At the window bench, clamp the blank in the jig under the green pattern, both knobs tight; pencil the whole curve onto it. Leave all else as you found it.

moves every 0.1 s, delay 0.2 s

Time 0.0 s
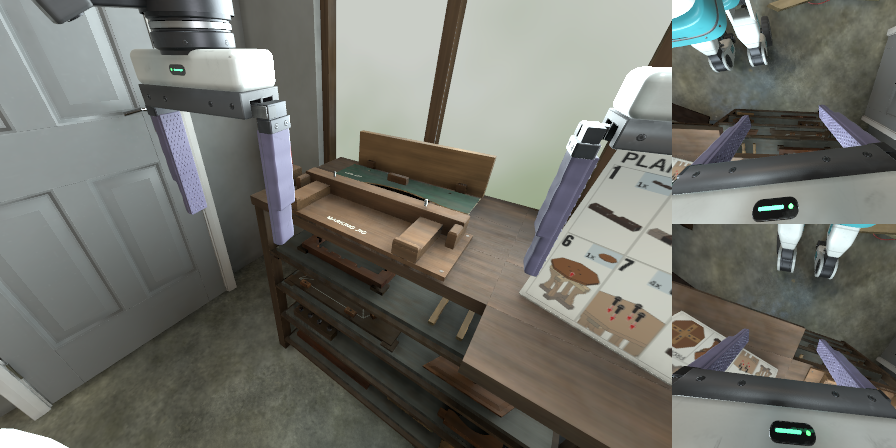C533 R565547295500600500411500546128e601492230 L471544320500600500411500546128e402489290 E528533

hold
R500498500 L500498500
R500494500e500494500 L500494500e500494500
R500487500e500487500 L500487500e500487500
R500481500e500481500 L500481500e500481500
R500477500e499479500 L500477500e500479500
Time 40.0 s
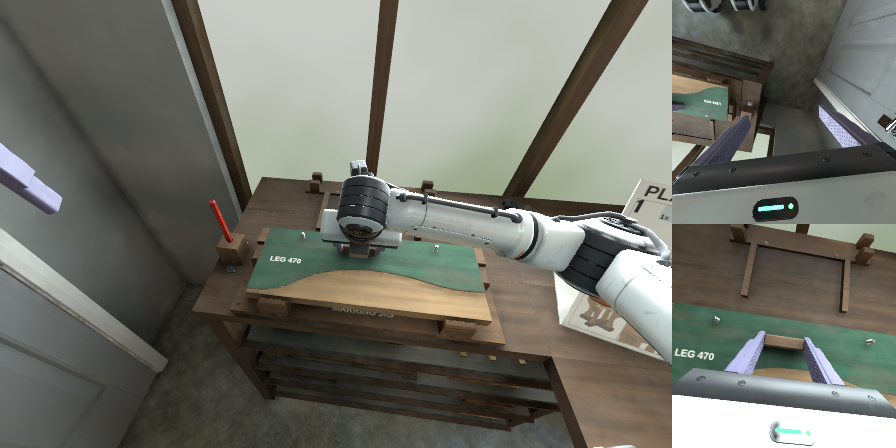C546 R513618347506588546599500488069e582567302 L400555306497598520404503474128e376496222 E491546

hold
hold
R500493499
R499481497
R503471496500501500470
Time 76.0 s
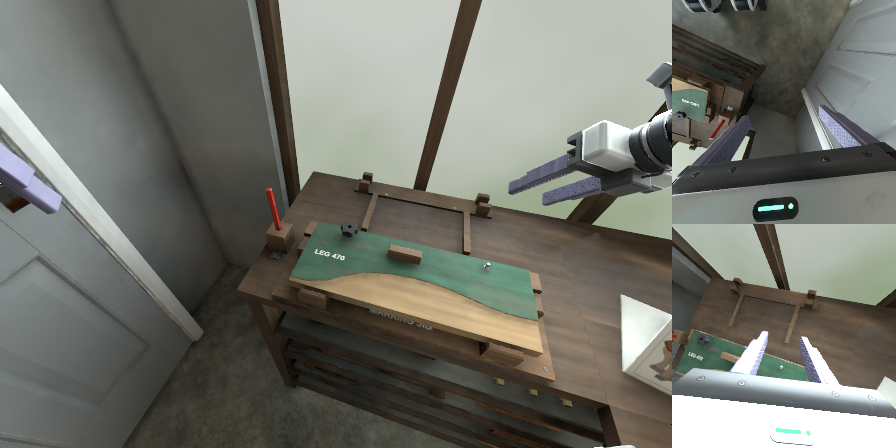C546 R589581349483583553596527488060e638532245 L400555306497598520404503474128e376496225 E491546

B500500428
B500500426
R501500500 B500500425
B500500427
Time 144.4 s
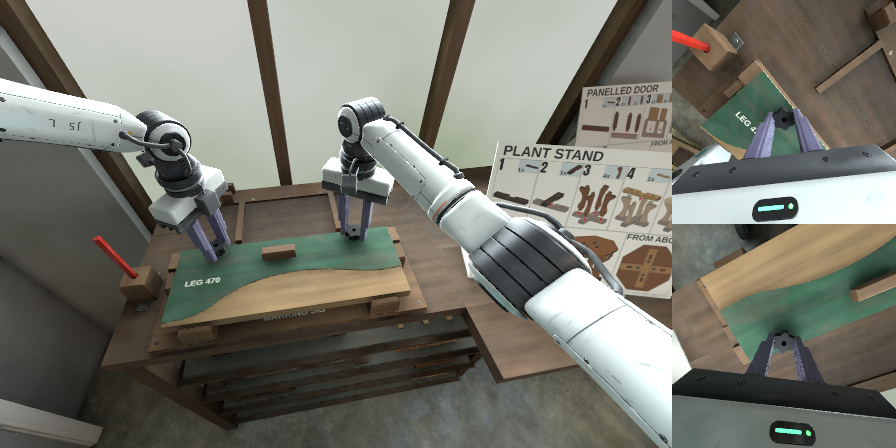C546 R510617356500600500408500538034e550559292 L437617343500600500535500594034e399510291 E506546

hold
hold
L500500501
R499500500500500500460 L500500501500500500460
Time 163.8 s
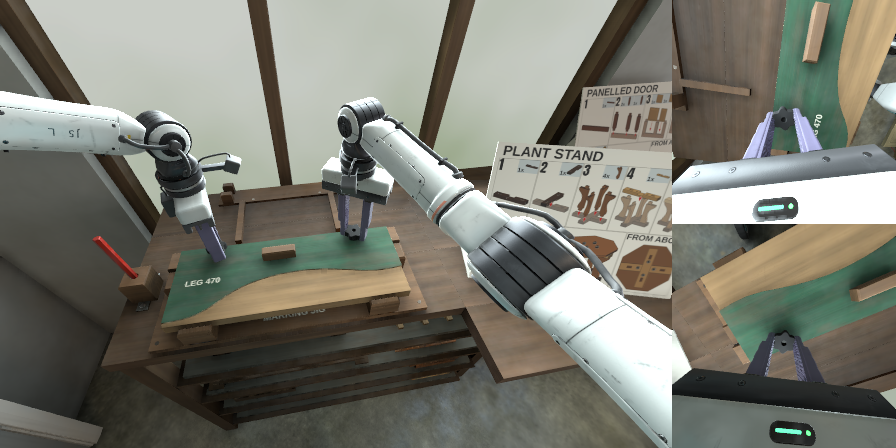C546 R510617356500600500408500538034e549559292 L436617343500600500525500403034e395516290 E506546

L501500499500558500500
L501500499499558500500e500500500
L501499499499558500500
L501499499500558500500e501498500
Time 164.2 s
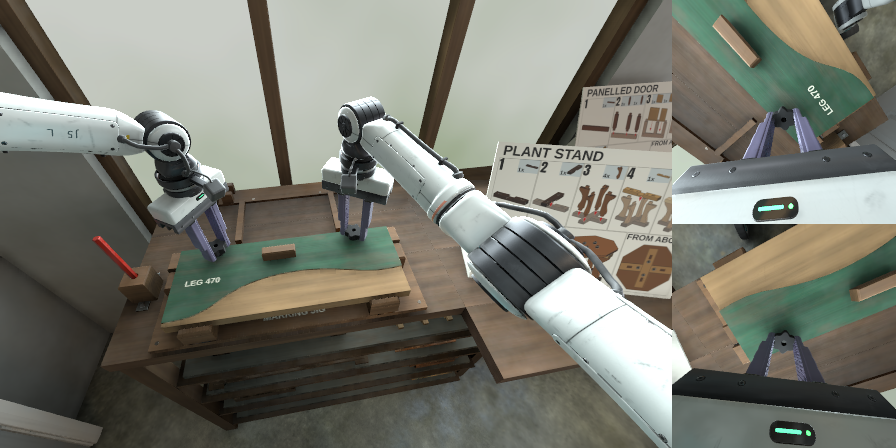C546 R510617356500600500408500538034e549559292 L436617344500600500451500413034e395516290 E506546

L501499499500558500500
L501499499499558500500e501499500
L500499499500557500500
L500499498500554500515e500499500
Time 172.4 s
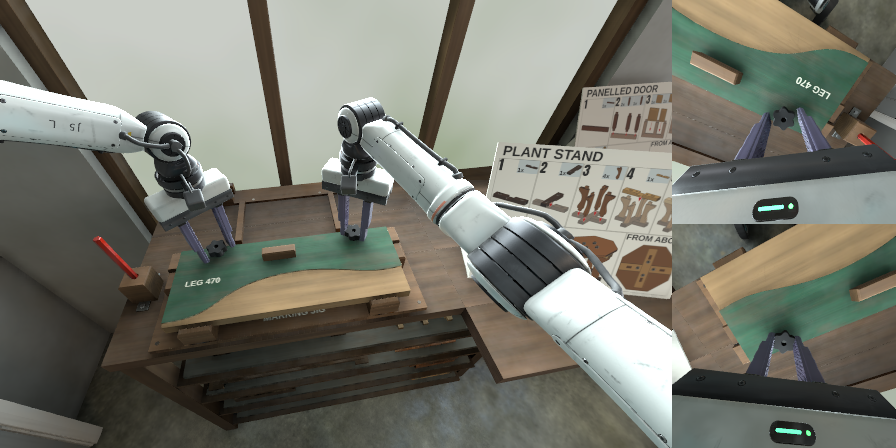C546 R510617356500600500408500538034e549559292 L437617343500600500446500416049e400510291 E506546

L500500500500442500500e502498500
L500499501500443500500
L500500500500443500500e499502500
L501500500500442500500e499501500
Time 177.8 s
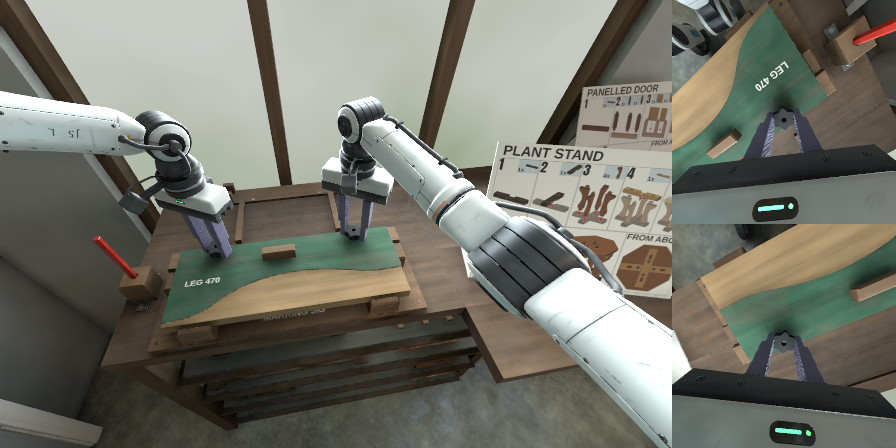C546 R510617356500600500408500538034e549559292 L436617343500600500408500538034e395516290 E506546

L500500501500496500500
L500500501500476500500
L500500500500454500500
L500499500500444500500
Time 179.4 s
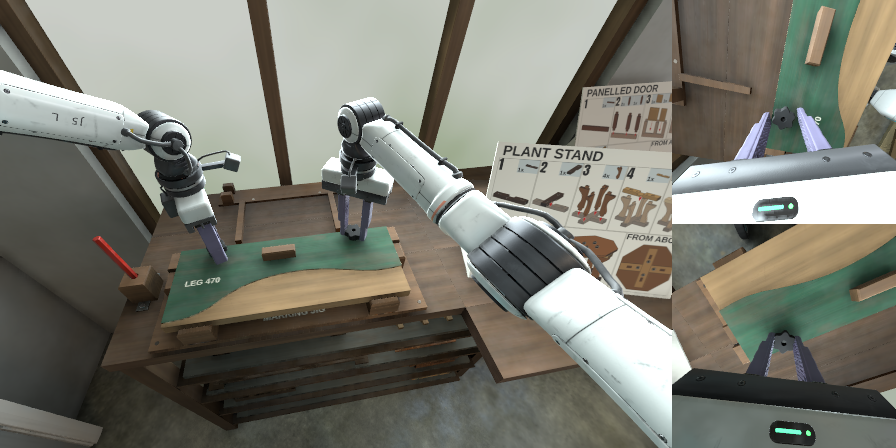C546 R510617356500600500408500538034e549559292 L436617343500600500568500426049e402507292 E506546

L500500500500443500500e500500500
L500499500500442500500e501499500
L500500500500442500500e500500500
L500500500500442500500e499501500
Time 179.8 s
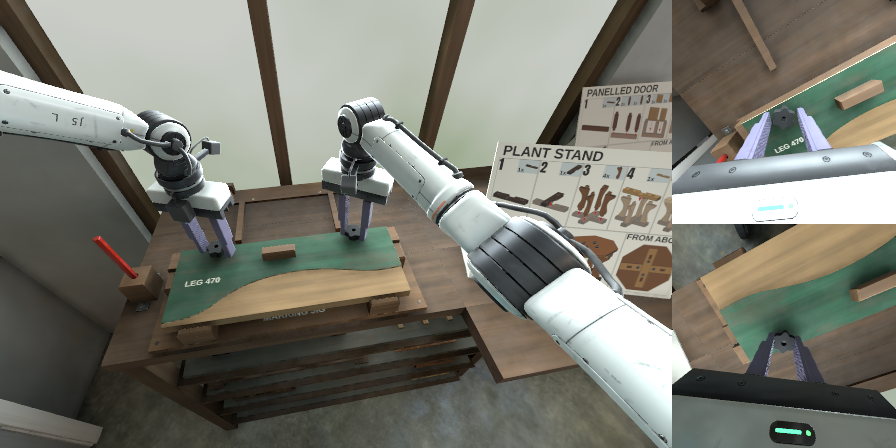C546 R510617356500600500408500538034e549559292 L436617343500600500600500504049e402507292 E506546

L500500500500442500500e499501500
L500500500500442500500e500500500
L500500500500443500500e501499500
L500500500500443500500e500500500
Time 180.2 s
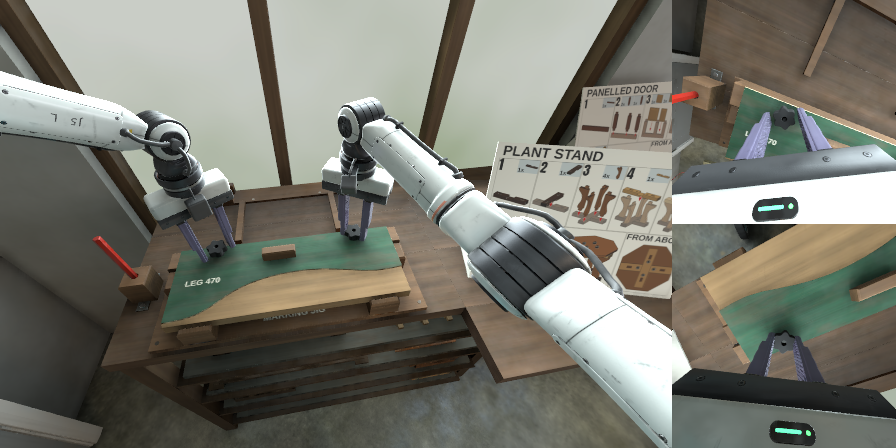C546 R510617356500600500408500538034e549559292 L436617343500600500561500579049e401507291 E506546

L500500500500446500460e500500500
L500500500500466500460
L500500500500488500460
hold
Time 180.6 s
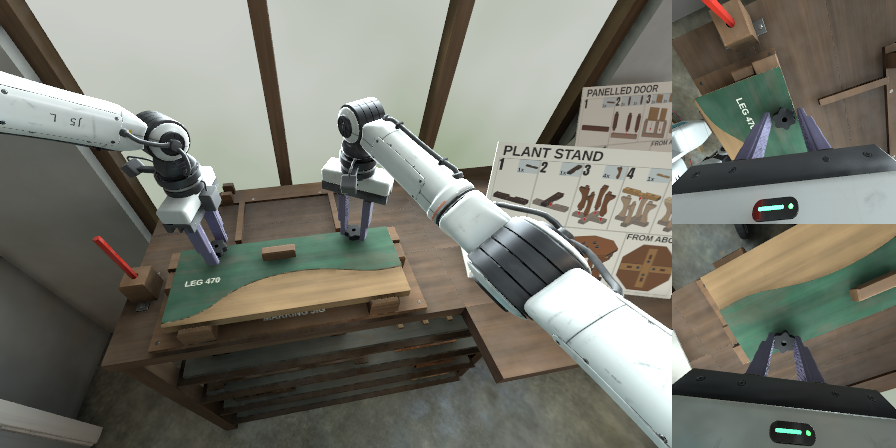C546 R510617356500600500408500538034e549559292 L436617343500600500494500600049e402507291 E506546

L500500499499500500464
hold
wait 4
L500500499500524500500
L500500499500548501500e492509499
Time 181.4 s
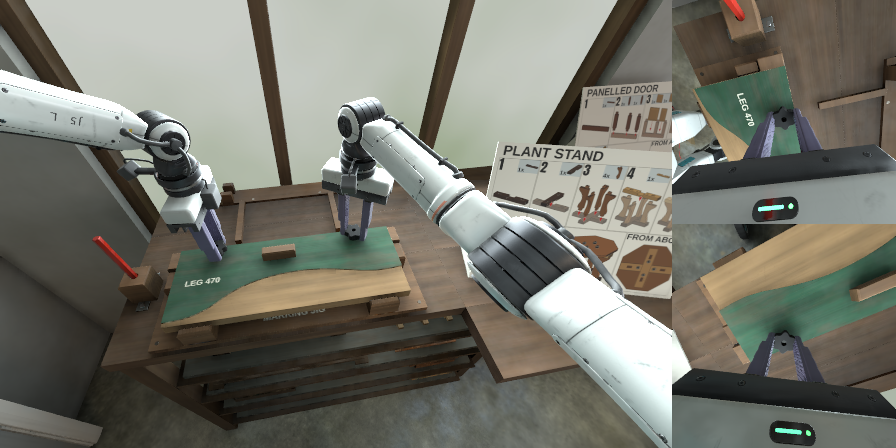C546 R510617356500600500408500538034e549559292 L437617343500600500492500600035e402507291 E506546

L500500499500557501500
L500500499500557500500
L500500499500557500500
L500500499500558501500e493510499
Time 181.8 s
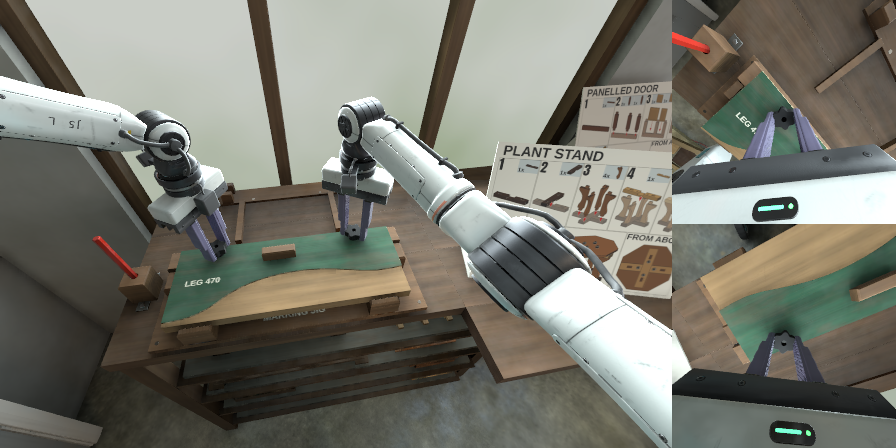C546 R510617356500600500408500538034e549559292 L437617343500600500546500589035e399510291 E506546

L500500499500558501500
L500500499500557500500
L500500499500557500500
L500500499500558500500
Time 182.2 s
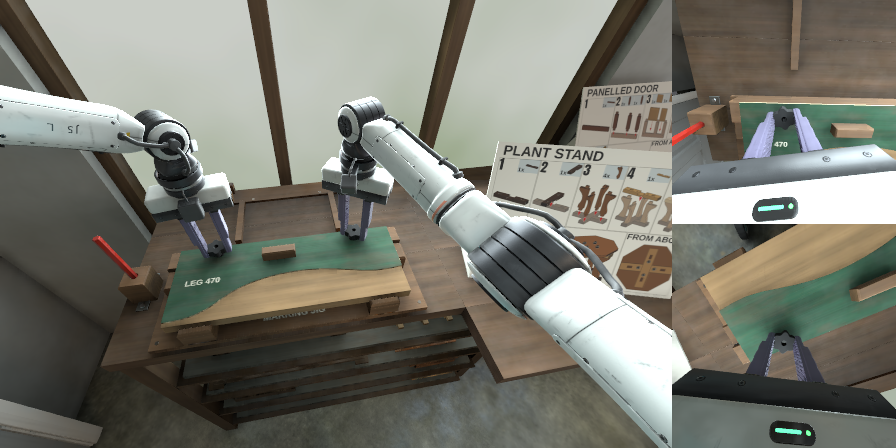C546 R510617356500600500408500538034e549559292 L437617343500600500599500513035e396514290 E506546

L500500499500558500500
L500500499500557500500
L500500499500557500500e500500500
L500500499500558500500
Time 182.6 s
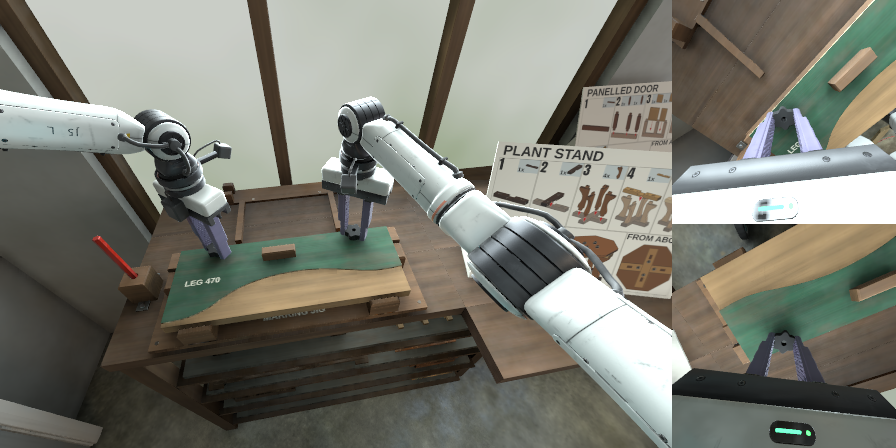C546 R510617356500600500408500538034e549559292 L436617343500600500575500433035e395516290 E506546

L500500499500558500500e500499500
L500500499500558500500
L500500499500557500500e500498499
L500500499500557500500
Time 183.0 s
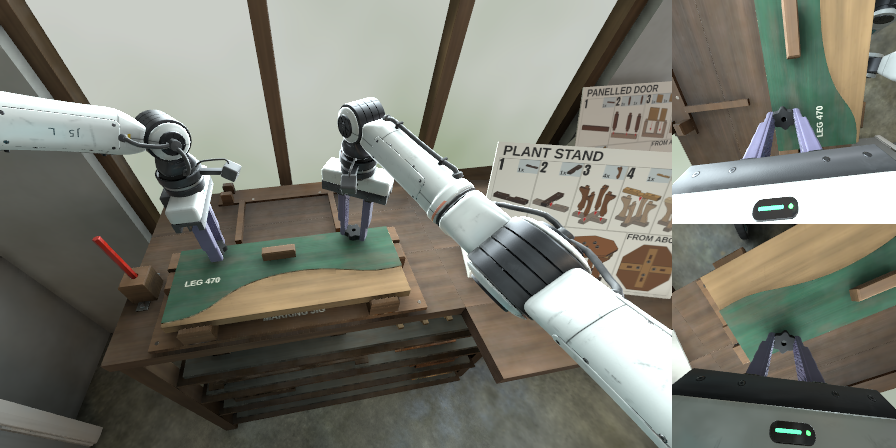C546 R510617356500600500408500538034e549559292 L437617343500600500498500400035e395516290 E506546

L500500499500558500500e499499499
L500500499500558500500
L500500499500557500500e500500500
L500500499500557499500
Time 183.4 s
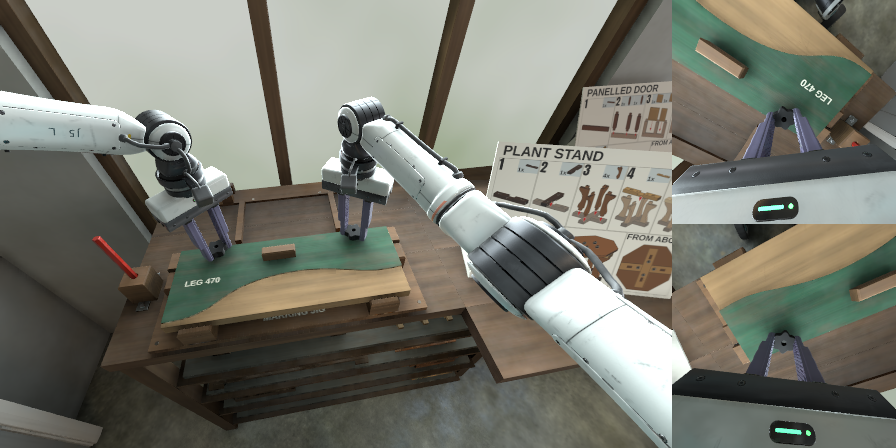C546 R510617356500600500408500538034e549559292 L436617343500600500423500436035e395516290 E506546

L500499499500558499500e500500500
L500499499500554500515
L500499499500534500500
hold
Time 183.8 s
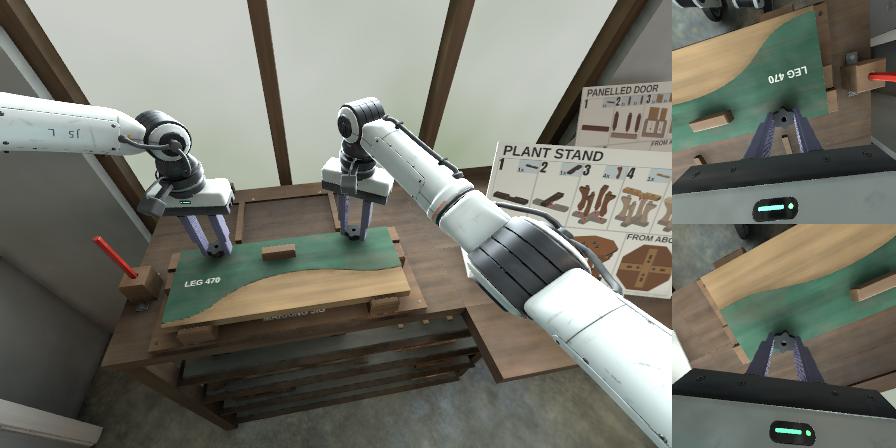C546 R510617356500600500408500538034e549559292 L436617343500600500401500515035e395516290 E506546

hold
hold
L500500501
L500500501500496500500
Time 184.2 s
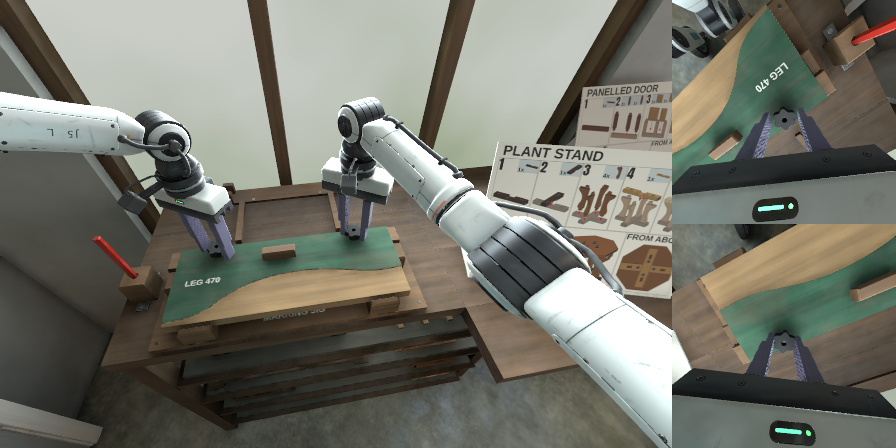C546 R510617356500600500408500538034e549559292 L436617343500600500406500534050e395516290 E506546

L500500500500476500500
L500500500500455500500
L501500500500445499500
L500500500500442500500
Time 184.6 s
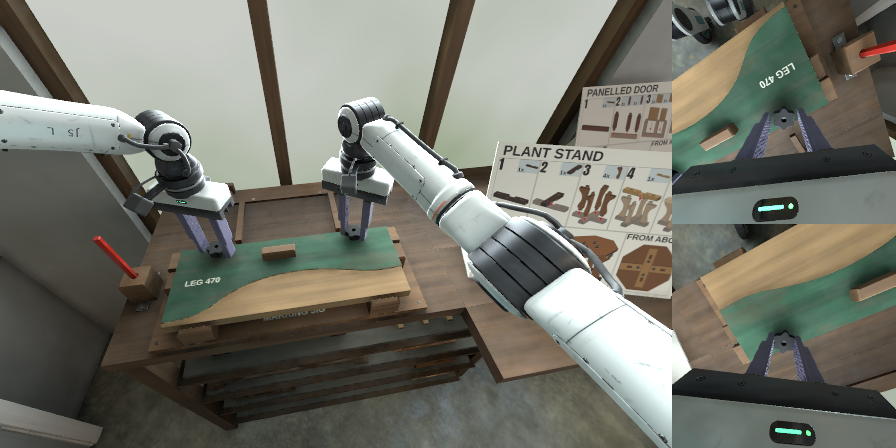C546 R510617356500600500408500538034e549559292 L436617343500600500401500510050e395515290 E506546

L500500500500442500500
L500500500500442500500
L500500500500442500500
L500500500500442500500
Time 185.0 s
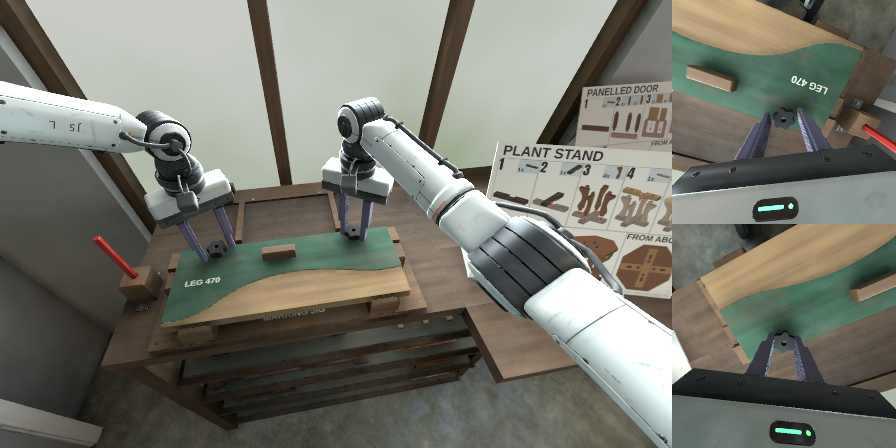C546 R510617356500600500408500538034e549559292 L437617343500600500436500423050e399510291 E506546

L500499501500443500500e507492501
L500500500500443500500e501499500
L500500500500442500500
L500500499500442500500e499501500
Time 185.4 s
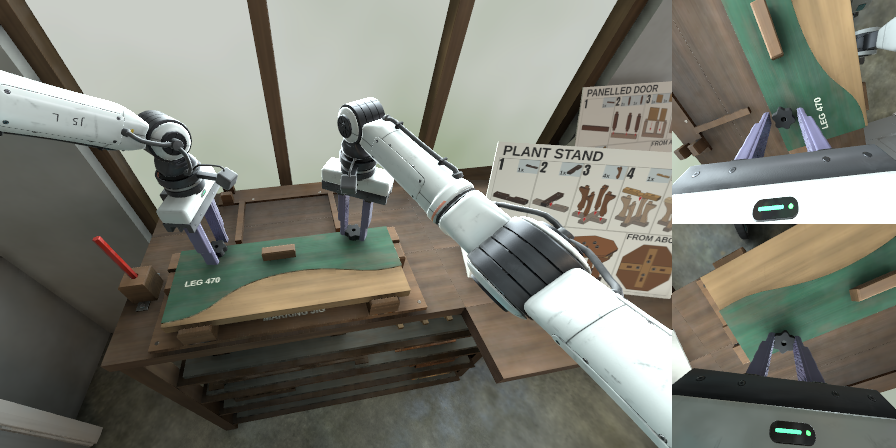C546 R510617356500600500408500538034e549559292 L436617343500600500506500400050e402507292 E506546

L500499501500442500500e498500499
L499501499500442500500e497502499
L500500500500443500500e500499500
L501500500500443500500e500500500
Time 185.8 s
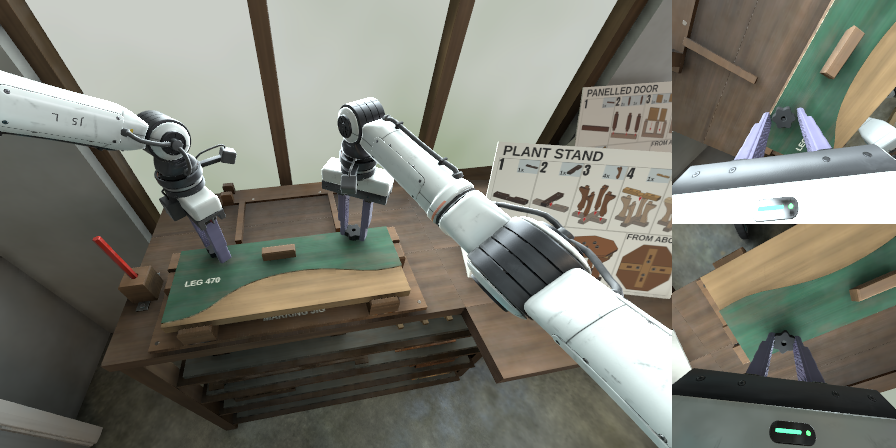C546 R510617356500600500408500538034e549559292 L436617343500600500581500441050e402507292 E506546

L500499501500442500500e502498500
L500500500500442500500e500500500
L500500500500442501500e499501500
L500501499500442501500e499501500
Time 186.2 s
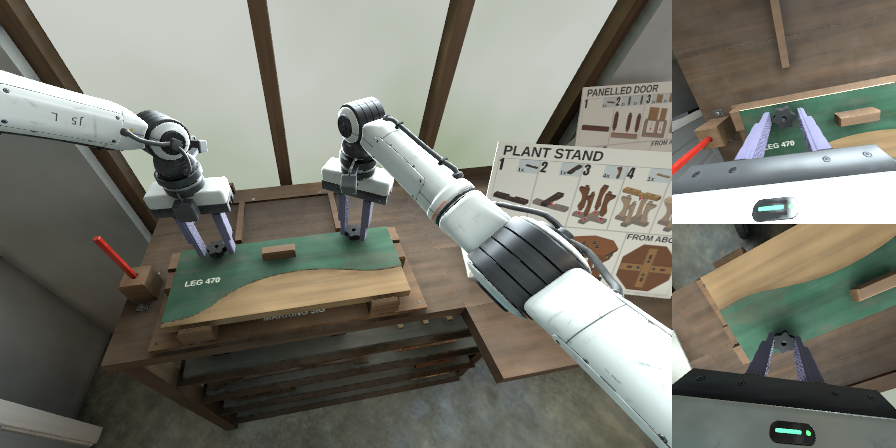C546 R510617356500600500408500538034e549559292 L437617344501600500594500534050e402507291 E506546

L500500500500442500500e500500500
L500500500500442500500e501499500
L500500500500443500500e499501500
L500499500500447500460e500500500
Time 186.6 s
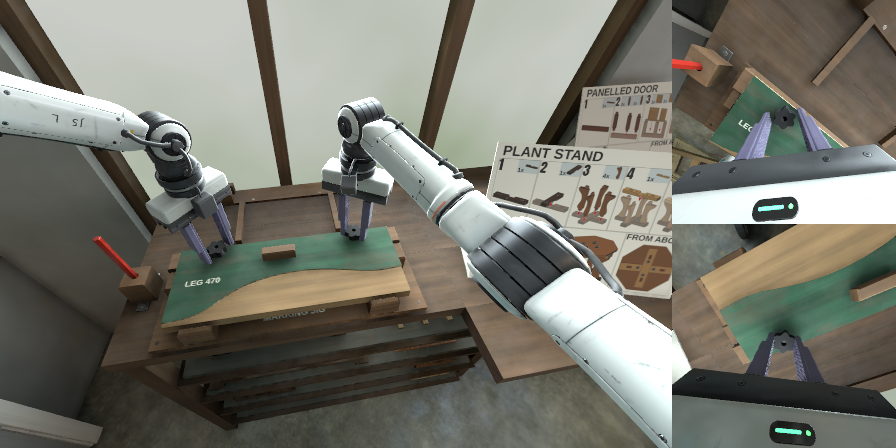C546 R510617356500600500408500538034e549559292 L436617343500600500534500594050e402507292 E506546

L500500500500466500460
L500500500500488500460
hold
L500500500500500500462
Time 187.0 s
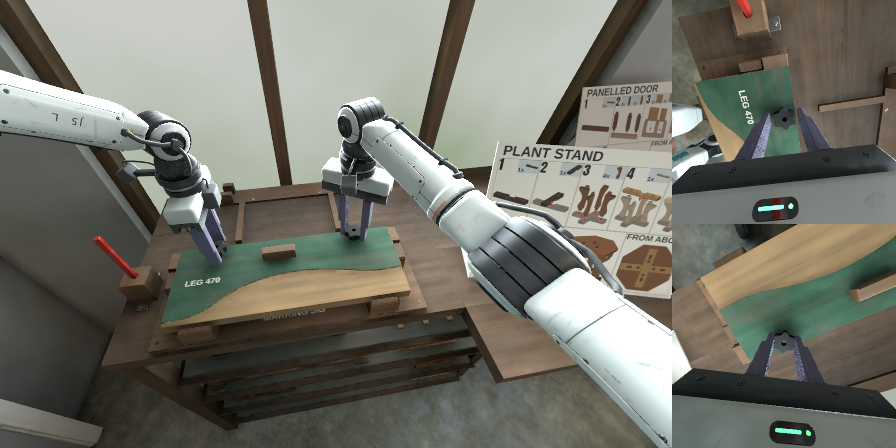C546 R510617356500600500408500538034e549559292 L437617343500600500483500599048e402507292 E506546

hold
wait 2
L500500499500523500500
L500500499500546500500
L500500499500554500500e490511498
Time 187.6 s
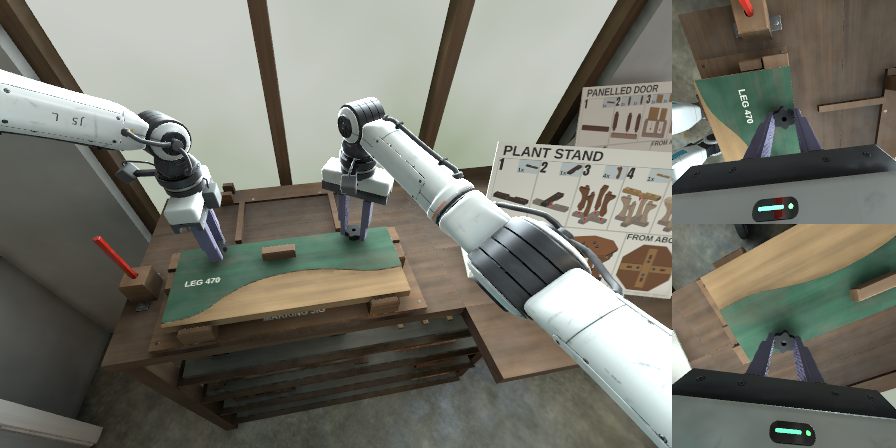C546 R510617356500600500408500538034e549559292 L437617343500600500487500599035e401508291 E506546

L500500499500554500500
L500500499500554500500
L500500499500555500500
L500500499500555500500e493509499
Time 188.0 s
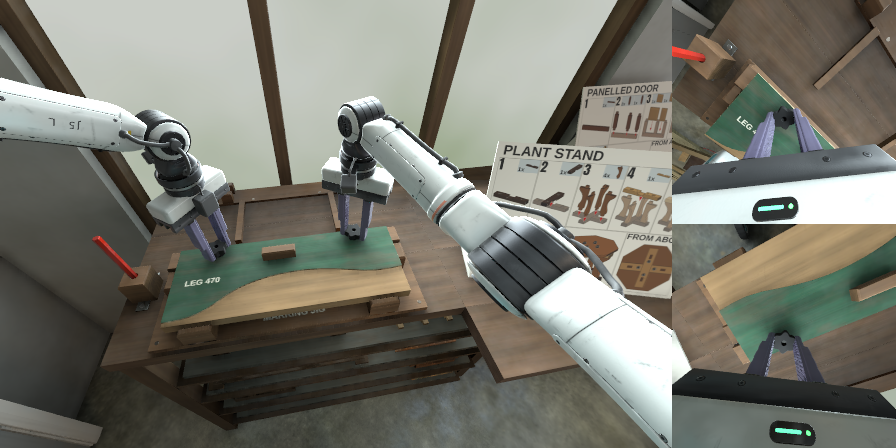C546 R510617356500600500408500538034e549559292 L437617343500600500562500578035e398511291 E506546

L500500499500554500500
L500500499500554500500
L500500499500555500500
L500500499500555500500
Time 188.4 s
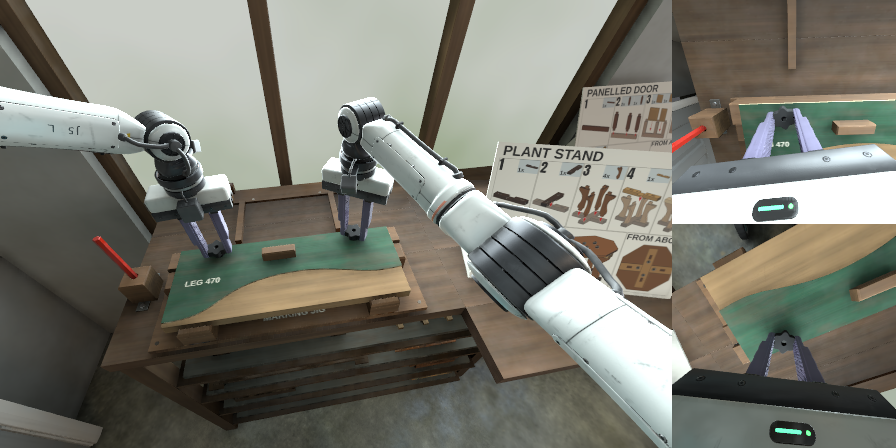C546 R510617356500600500408500538034e549559292 L437617343500600500598500519035e396514291 E506546

L500500499500554500500
L500500499500554500500
L500500499500555500500e500500500
L500500499500555500500
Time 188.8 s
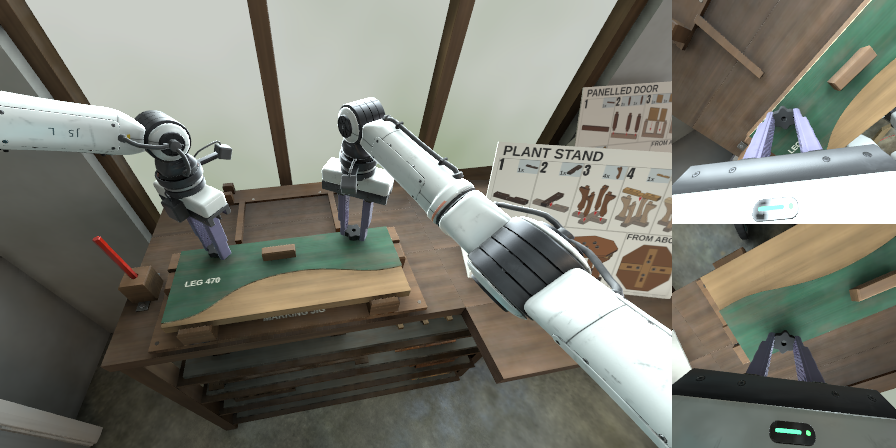C546 R510617356500600500408500538034e549559292 L436617343500600500575500433035e395516290 E506546

L500499499500554500500e501498500
L500499499500554500500
L501499499500555500500
L501499499500555500500e500499500
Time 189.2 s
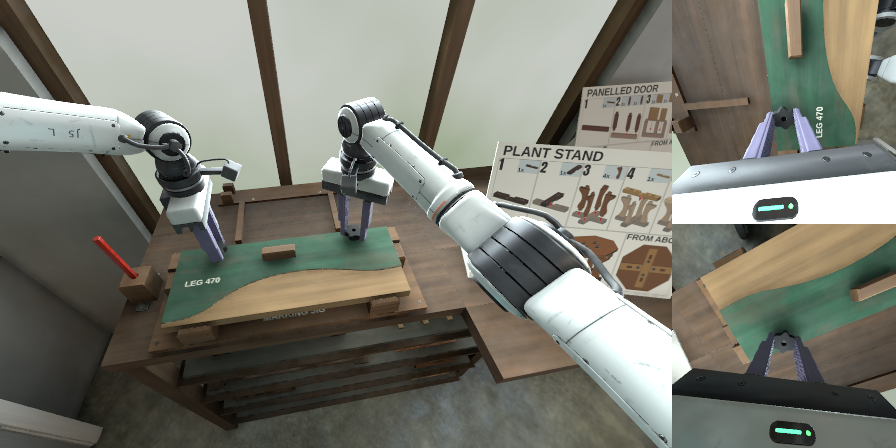C546 R510617356500600500408500538034e549559292 L436617343500600500503500400035e395516290 E506546

R500500500500501500500 L500499499500552500500
R500500499500507500500 L500499499500538500500
R500499499500513500500 L500499499500524500500e501498500
R500499499500515500500 L500499499500517500500
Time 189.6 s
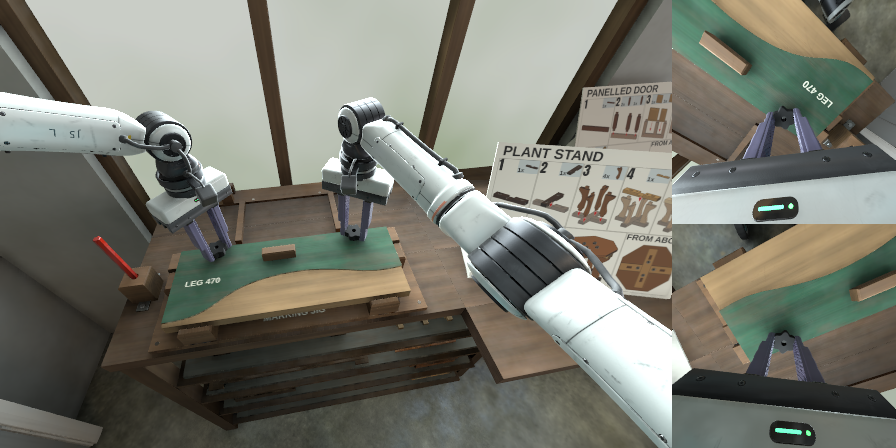C546 R510617356500600500408500538034e549559292 L436617343500600500437500422035e395516290 E506546

R500499499500516500500 L500499499500516500500
R500499499500516500500 L500499499500516500500
R500499499500516500500 L500499499500516500500
R500499499500517500500 L500499499500517500500
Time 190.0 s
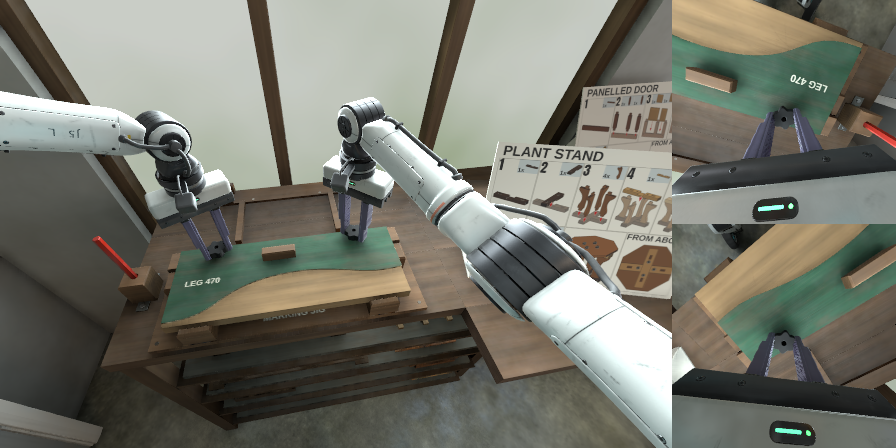C546 R510617356500600500419500558034e549560292 L436617343500600500416500446035e395516290 E506546

R500499499500518500500 L500499499500517500500
R500499499500518500500 L500499499500517500500e501498500
R500499499500518500500 L500499499500518500500
R500499499500518500500 L500499499500519500500
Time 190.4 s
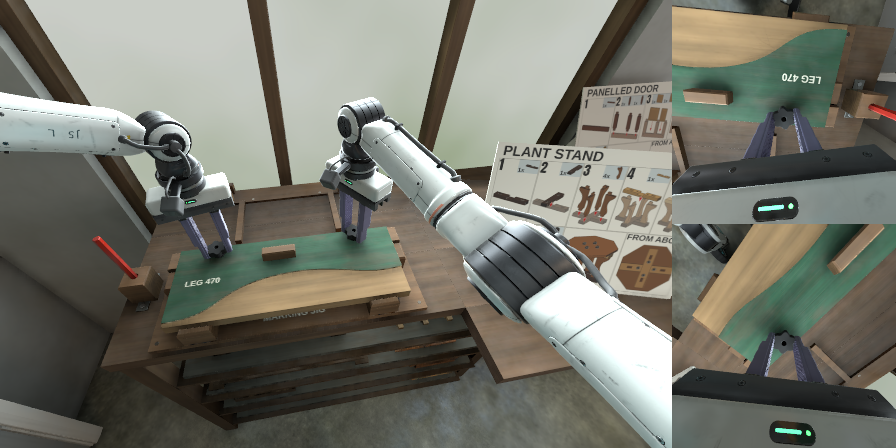C546 R510617356500600500434500575034e548560292 L436617343500600500406500466035e395516290 E506546

R500499499500518500500 L500499499500519500500
R500499499500519500500 L500499499500519500500
R501499499500519500500 L500499499500518500500
R501499499500513500500 L500499499500513500500
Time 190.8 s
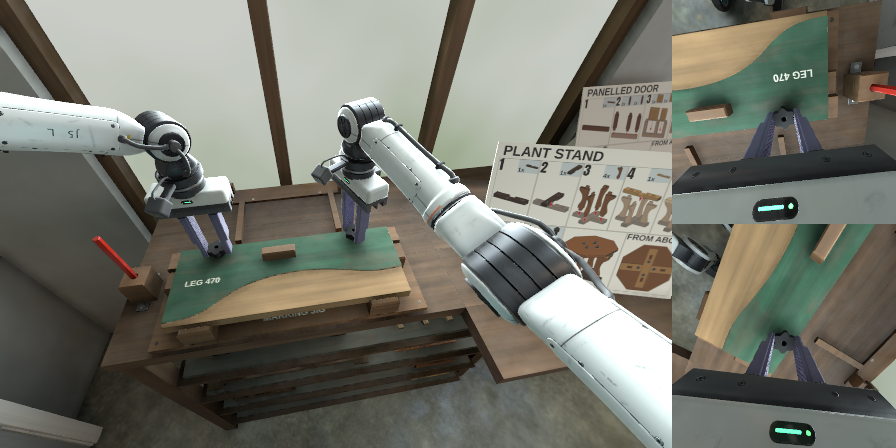C546 R510617356500600500448500586035e548560291 L436617343500600500401500485035e395516290 E506546

R502499500500507500490
R502499500500505500490
R502499499500504499490
hold
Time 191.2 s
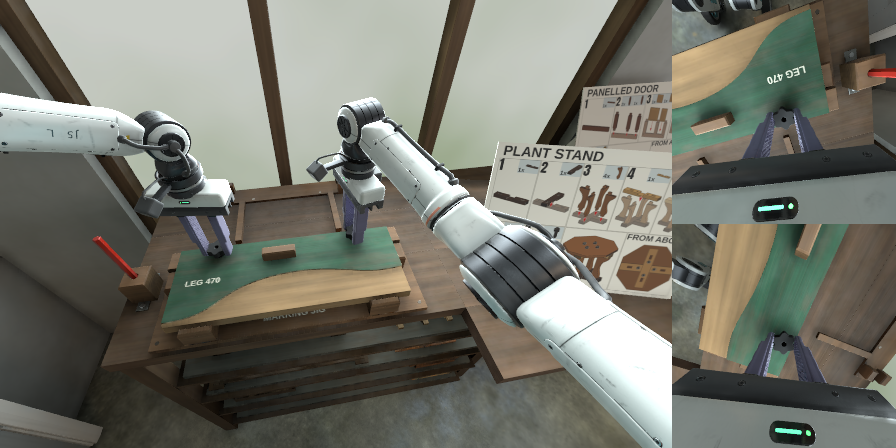C546 R510617356499600500461500592037e548561291 L437617343500600500400500498036e395516290 E506546

hold
hold
hold
hold
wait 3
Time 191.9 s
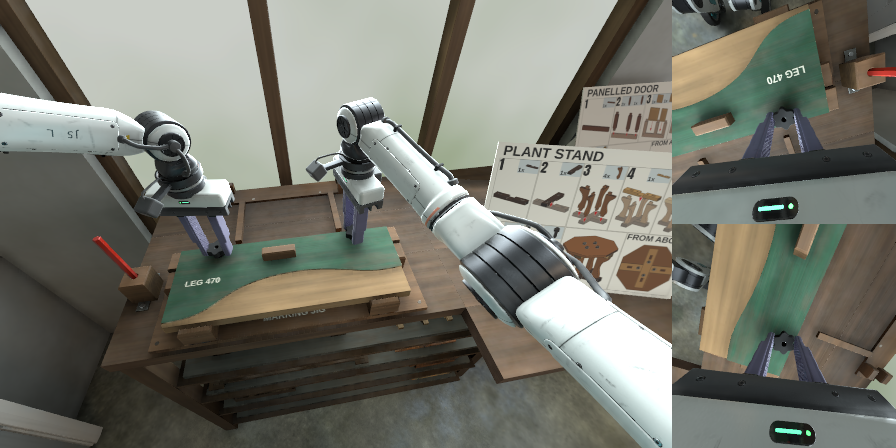C546 R510617356500600500462500593037e547561291 L437617343500600500400500499036e395516290 E506546

hold
R500500500500500500500
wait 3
R500500499500500500518 L501498499500503500519
hold
hold
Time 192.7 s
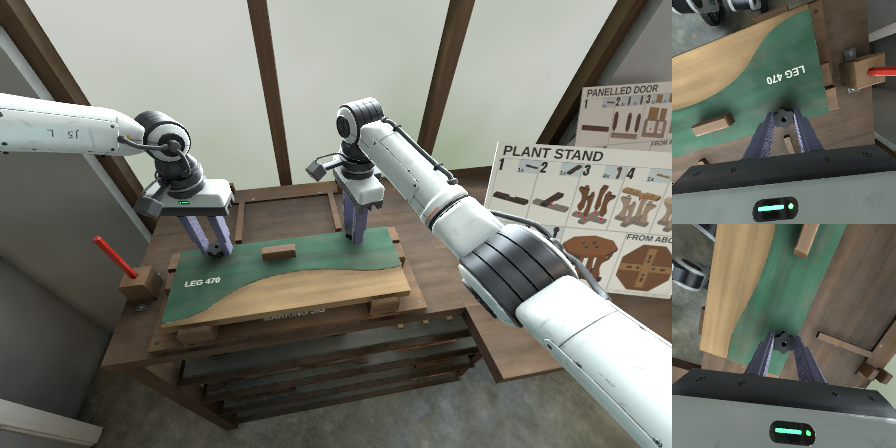C546 R510617356500600500462500593037e547561291 L436617343500600500400500500036e395516290 E506546

R500499500
L500498500500502500500
L500499500
R500495500500502500500 L500496500
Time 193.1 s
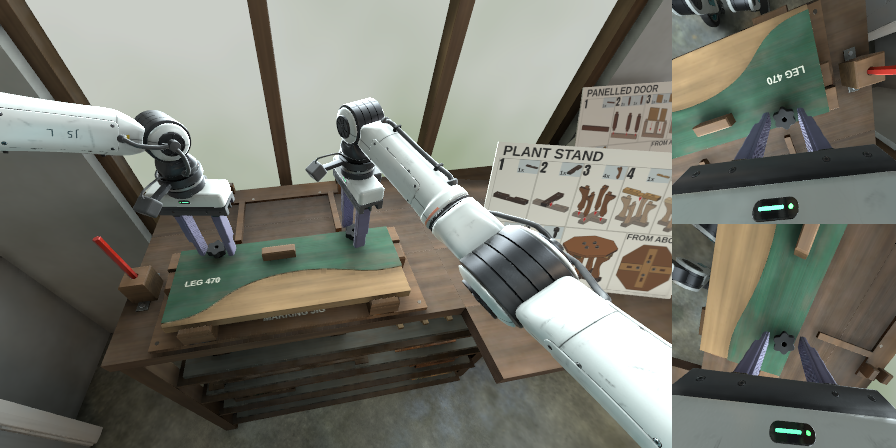C546 R510617356500600500462500593055e547561291 L437617343500600500400500501055e395516290 E506546

R501483500 L499483499
R506473500501501500500 L497473498500498500495
R515469499505500501500 L495473496500493500500
R527472498509498503500 L492478494500487500500
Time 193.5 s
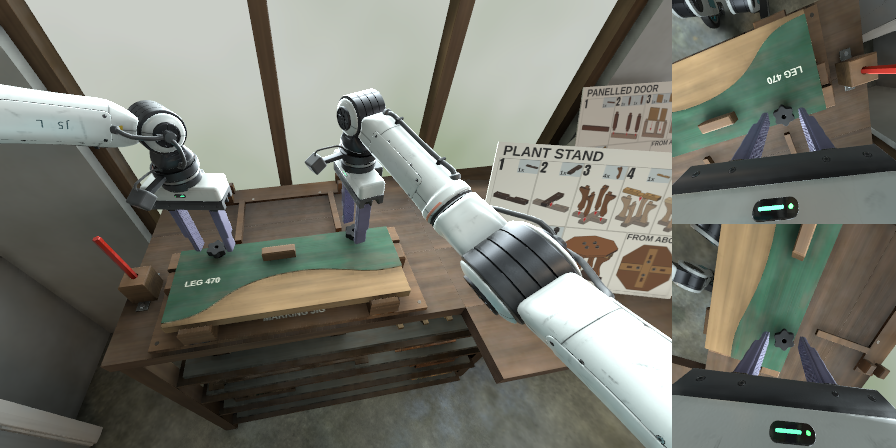C546 R511610356500600501464499593055e548559292 L436610343500600500400500500055e393513288 E506546

R539478497513497503500 L489483491499481500500
R546481496515497503500e563520488 L487487489499476500500
R550481495516497503500e576507484 L483486487499469500500
R552481494517496504500e578501477 L479484484500462500500
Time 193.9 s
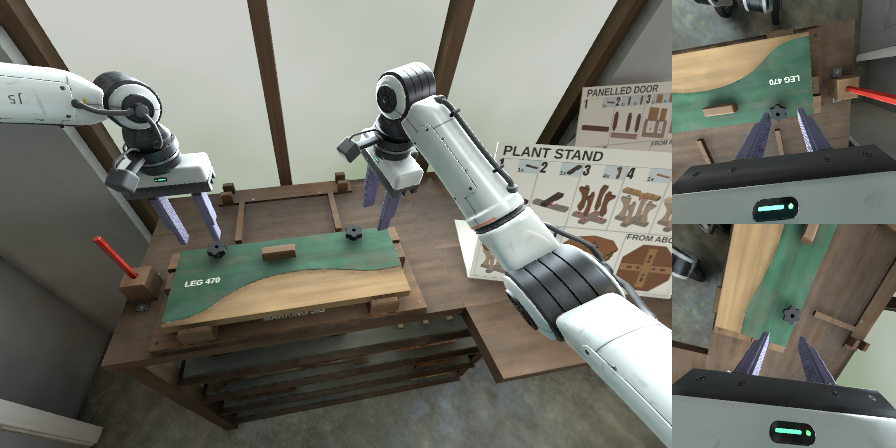C546 R526599355495598520461480590055e570569289 L432602339500600500404500473050e389509282 E506546

R551480491517496504500e569506468 L475481481500457499500
R551480489516496504500e558509462 L472479478499453499500
R551479487514497503500e551506459 L471478478499450499500
R551479485511498502500 L471478478499449500500
